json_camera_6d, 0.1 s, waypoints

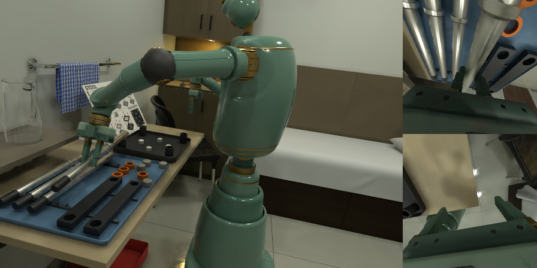R -50 -143 1576, -11 95 29, 19 -27 95, 110. L -362 90 862, -19 97 -12, 97 18 -15, 24. Base. Camera 1231, 11 -95 -29
{"right": {"position": [-0.050, -0.143, 1.576], "rotation": [-0.976, -0.163, 0.147, 0.187, -0.267, 0.945], "gripper": 0.110}, "left": {"position": [-0.362, 0.090, 0.862], "rotation": [0.121, 0.149, 0.981, 0.974, 0.175, -0.147], "gripper": 0.024}, "base": [0.000, 0.000, 0.000]}

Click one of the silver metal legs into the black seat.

{"right": {"position": [-0.051, -0.143, 1.576], "rotation": [-0.975, -0.163, 0.149, 0.189, -0.268, 0.945], "gripper": 0.110}, "left": {"position": [-0.354, 0.053, 0.904], "rotation": [0.149, 0.007, 0.989, 0.974, 0.169, -0.148], "gripper": 0.000}, "base": [0.000, 0.000, 0.000]}
